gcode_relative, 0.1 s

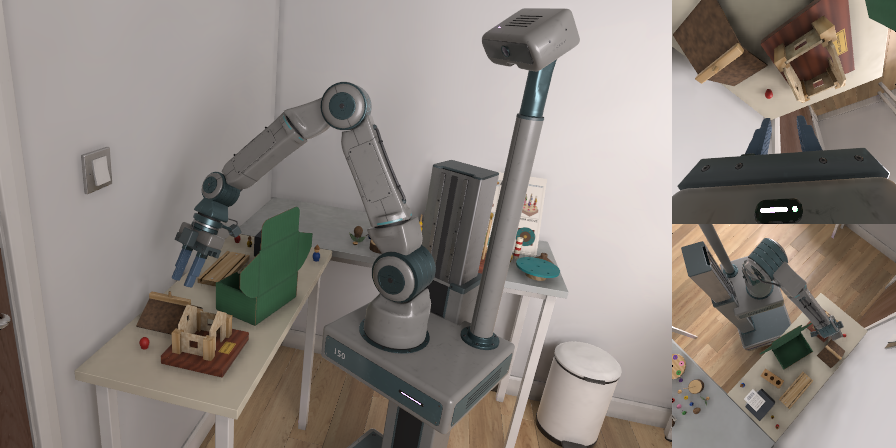R 370 -392 172, 49 3 -87, -6 100 1, 36. Base. Camera 953 546 758, -71 -60 -37, -67 74 9

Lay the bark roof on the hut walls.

G91 G1 X-1.4 Y-15.8 Z-1.6 A0.2 B0.1 C-7.1 S36.2
